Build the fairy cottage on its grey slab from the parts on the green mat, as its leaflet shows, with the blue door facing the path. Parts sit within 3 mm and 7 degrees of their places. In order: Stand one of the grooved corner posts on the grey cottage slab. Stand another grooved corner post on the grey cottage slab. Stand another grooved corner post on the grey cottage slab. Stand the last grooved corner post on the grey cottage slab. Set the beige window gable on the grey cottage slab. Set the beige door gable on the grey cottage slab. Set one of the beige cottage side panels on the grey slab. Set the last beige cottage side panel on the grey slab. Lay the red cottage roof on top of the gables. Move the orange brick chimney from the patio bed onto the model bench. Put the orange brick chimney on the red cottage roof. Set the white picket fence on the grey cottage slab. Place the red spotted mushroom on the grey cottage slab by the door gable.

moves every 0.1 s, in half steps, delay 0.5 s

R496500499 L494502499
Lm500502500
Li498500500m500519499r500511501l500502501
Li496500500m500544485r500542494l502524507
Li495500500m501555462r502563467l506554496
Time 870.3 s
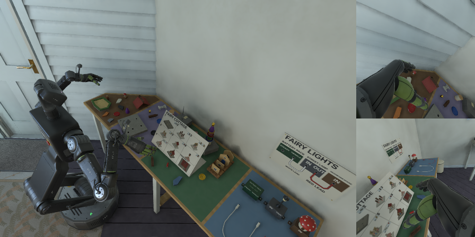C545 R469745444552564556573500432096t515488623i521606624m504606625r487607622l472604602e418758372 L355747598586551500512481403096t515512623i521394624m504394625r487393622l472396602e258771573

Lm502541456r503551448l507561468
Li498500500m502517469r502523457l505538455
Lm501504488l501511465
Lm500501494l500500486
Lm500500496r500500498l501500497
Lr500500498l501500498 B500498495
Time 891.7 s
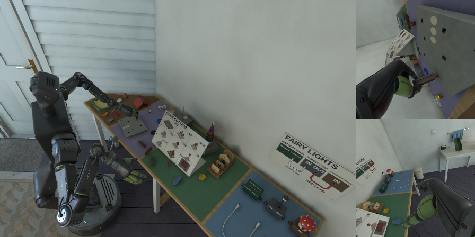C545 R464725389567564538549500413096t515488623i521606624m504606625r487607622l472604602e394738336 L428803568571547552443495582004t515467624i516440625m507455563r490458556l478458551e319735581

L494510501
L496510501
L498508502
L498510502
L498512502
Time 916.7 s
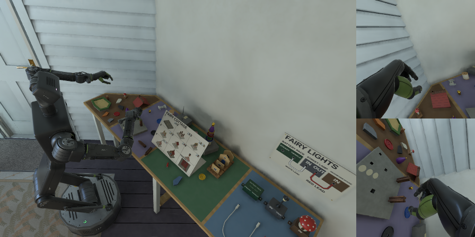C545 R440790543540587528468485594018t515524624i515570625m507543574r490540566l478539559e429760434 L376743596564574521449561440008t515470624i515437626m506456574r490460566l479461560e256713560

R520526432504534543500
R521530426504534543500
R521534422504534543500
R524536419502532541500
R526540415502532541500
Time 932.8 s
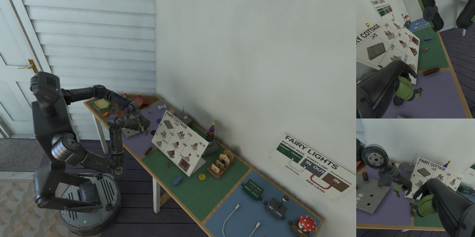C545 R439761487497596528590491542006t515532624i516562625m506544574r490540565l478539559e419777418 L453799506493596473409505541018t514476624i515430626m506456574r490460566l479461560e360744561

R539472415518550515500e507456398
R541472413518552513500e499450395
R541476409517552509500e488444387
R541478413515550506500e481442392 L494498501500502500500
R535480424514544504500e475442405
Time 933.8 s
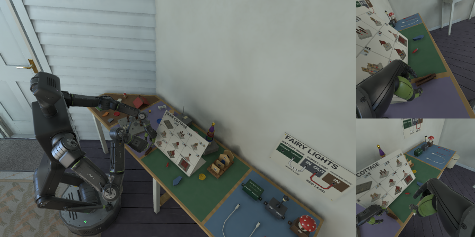C545 R463746442513582556588517455008t515530625i516563625m506544574r490540566l478539560e428753372 L462810494484595473415500553018t514476624i515430626m506456574r490460566l479461560e377750537

hold
hold
hold
R495498503
R495498505
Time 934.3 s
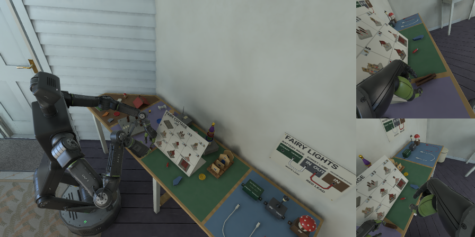C545 R467744434521579558580521443008t515530625i516563625m506544574r490540566l478539560e424743360 L462810494484595473415500553018t514476624i515430626m506456574r490460566l479461560e377750537

hold
R495498503
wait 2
L491502491502498500500
L491506480
L488510468500498498500
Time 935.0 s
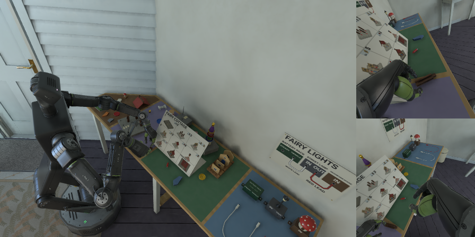C545 R467744435521579558580521443008t515530625i516563625m506544574r490540566l478539560e424743360 L462810494484595473415500553018t514476624i515430626m506456574r490460566l479461560e377750537

L488516458500496498500
L486524460
L487530466500496500500
L489532480
L491530491
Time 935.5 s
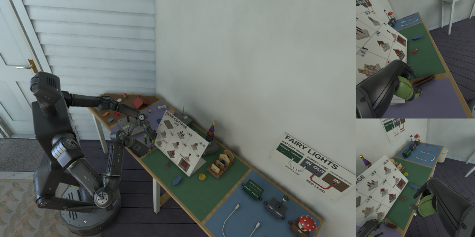C545 R467744435521579558580521443008t515530625i516563625m506544574r490540566l478539560e424743360 L462811492484595474415500552018t514476624i515430626m506456574r490460566l479461560e377750537

L492522497
L492512499
hold
hold
Lt501494500i500506500
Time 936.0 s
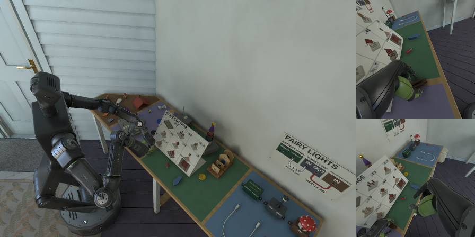C545 R467744435521579558580521443008t515530625i516563625m506544574r490540566l478539560e424743360 L460819483484595474413500550018t514476624i515430626m506456574r490460566l479461560e376754534

hold
L494500501i500506500
Lt500496500i500506500
Lt500496500i500506500
Lt500496500i501506500
Li500502500
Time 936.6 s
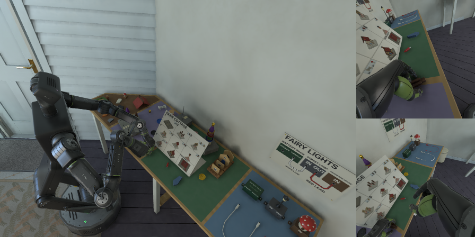C545 R467744435521579558580521443008t515530625i516563625m506544574r490540566l478539560e424743360 L460821483485595474413500550017t515475624i515431626m506457574r490460566l479461560e376755532

Lt500492498i501509497m500500499r500500499l500500499
Lt501484495i502516494m500500497r500500497l500500497
Lt502478492i504522491l501500497
Lt501481493i503517493m500500497r500500497l501499497
Lt501489496i502511496m500500497r500500497l501499497
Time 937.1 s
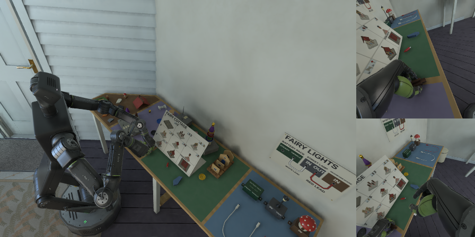C545 R467744435521579558580521443008t515530625i516563625m506544574r490540566l478539560e424743360 L460821483485595474413500550006t515469625i516439626m506457574r490460566l479461560e376756532

Lt500492497i501509497m500500497r500500497
L492498501m500500497r500500497l500500498
Lm500500497r500499497l500500498
Lt501490497m500500497l500500498
hold
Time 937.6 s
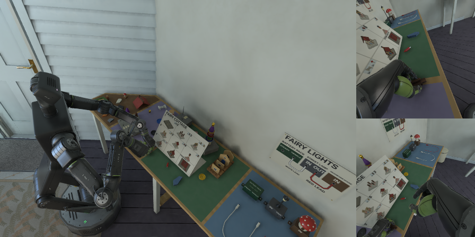C545 R467744435521579558580521443008t515530625i516563625m506544574r490540566l478539560e424743360 L460821483484595474413500550003t515467624i516441626m506456571r490460563l479461557e376756532

L494494501m500500497r500499498l500499499
L494488501
L494478501500496500500
L496470501500492500500m500499498r499499499l500499499
L498464502500484498500e511474510
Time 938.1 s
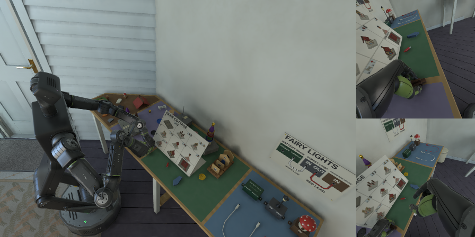C545 R467744435521579558580521443008t515530625i516563625m506544574r490540566l478539560e424743360 L460821483485595474413500550005t515468624i516441625m507456567r490459558l479460553e376756532

L496464501500476498500
L497470504500470500500
L498478502500466500500t502488497i502511496r500499499
L496486499500464500500t502490498i502509497
L496496501500462500500t502489497i502510496
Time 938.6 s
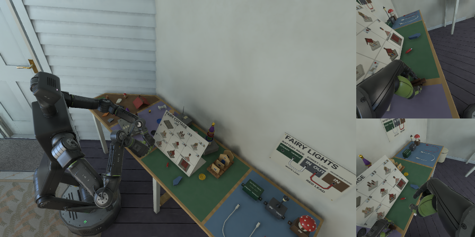C545 R467744435521579558580521443008t515530625i516563625m506544574r490540566l478539560e424743360 L460817483485595473412500547005t515468624i516441625m507456564r490458557l478459552e376754535

L498508502500460500500t502487496i502512496
L498520502500456500500t501490497i501509497
L498528500498458500500
L498528500498462500500i501511496e509524467
L498526502500472500500t500491498i501510497
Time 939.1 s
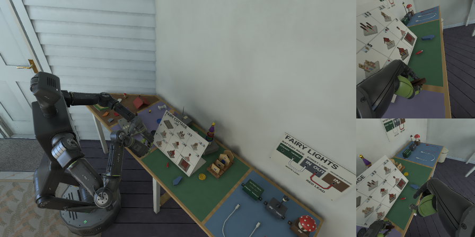C545 R467744435521579558580521443008t515530625i516563625m506544574r490540566l478539560e424743360 L461810483494595471402500522005t516468624i516441625m507455563r490457556l478458551e375746543

L498520500500482498500
L498510502500490498500
hold
hold
hold
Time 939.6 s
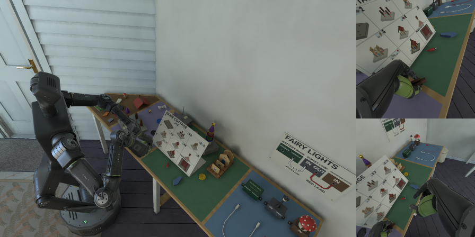C545 R467744435521579558580521443008t515530625i516563625m506544574r490540566l478539560e424744360 L462815483504595470401500485005t516468624i516441625m507455563r490457556l478458551e374751541

hold
hold
L492500499
hold
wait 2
L496504501500500502500
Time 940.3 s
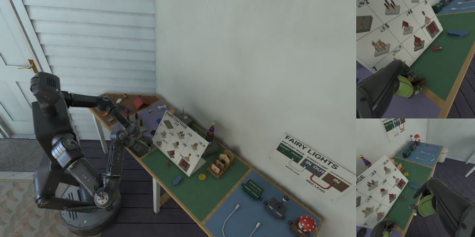C545 R467744435521579558580521443008t515530625i516563625m506544574r490540566l478539560e424744360 L463818483508595470403501476005t515468624i516441625m507455562r490457556l478458551e374753539

L496508501
L498510502
L496512501
L496512501
L496512499
L496512499
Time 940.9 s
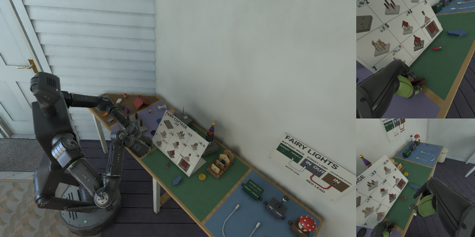C545 R467744435521579558580521443008t515530625i516563625m506544574r490540566l478539560e424744360 L462818483507595470403500476005t515468624i516441625m507455562r490457556l478458551e374753539

L494510501
R496500501 L496500501t502489497
Lt501487496i502512496
L496500499
hold
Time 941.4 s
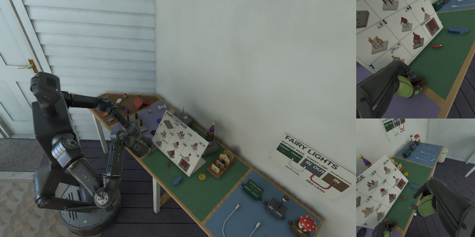C545 R467744435521579558580521443008t515530625i516563625m506544574r490540566l478539560e424744360 L462821483507595470403500476005t515468624i516441625m507455562r490457556l478458551e374754538

hold
hold
Lt501489496i502511496
Lt501495499i501505499
Lt500501500i500499500
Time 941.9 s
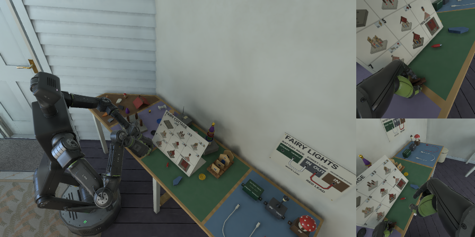C545 R467744435521579558580521443008t515530625i516563625m506544574r490540566l478539560e424744360 L463821483507595470403500476005t516468624i516441625m507455562r490457556l478458551e374755538

L494500501t500503500i499497500
Lt500504500i499496500
hold
Lt500501500i500497500m500500502r500501501l500501501
Lr500501502
Lt500501500i500498500m500501507r500502506l501502505
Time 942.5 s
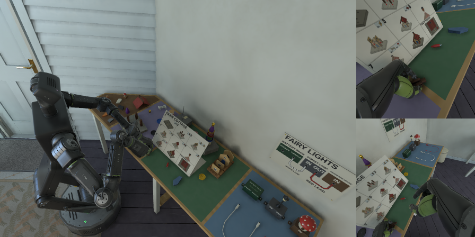C545 R467744435521579558580521443008t515530625i516563625m506544574r490540566l478539560e424744360 L462821483507595470403500476006t516468624i516440626m507455562r490457556l478458551e374755538

Lt500503500i500496500m500501504r500501504l501501504
Lm500501507
Lm499500505r500500502l501501503
Lt500502500i500499500m499500505
Lt500502500i500498500r500500502
